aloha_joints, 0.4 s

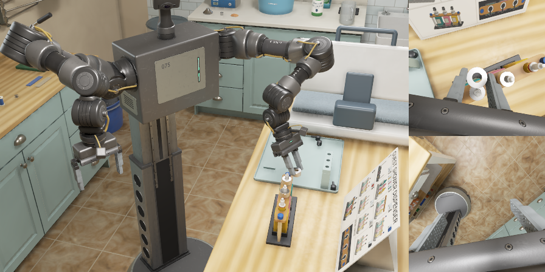R joints -19 132 16 113 -65 32 134, 418 -477 408, 0 0 -100, 0 -100 0, 110. L joints 97 26 -116 120 -71 -36 7, 535 204 190, 50 5 -87, 9 -100 -1, 32. Torso joints 929. Base. Camera 1488 -884 1230, -69 50 -53, 60 80 -3
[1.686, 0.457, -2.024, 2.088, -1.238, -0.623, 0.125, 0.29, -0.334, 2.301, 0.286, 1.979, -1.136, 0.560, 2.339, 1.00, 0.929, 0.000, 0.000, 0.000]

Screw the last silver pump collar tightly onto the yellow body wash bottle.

[1.662, 0.305, -1.938, 1.749, -1.104, -0.491, -0.225, 0.20, -0.335, 2.300, 0.286, 1.980, -1.135, 0.559, 2.339, 1.00, 0.929, 0.000, 0.000, 0.000]
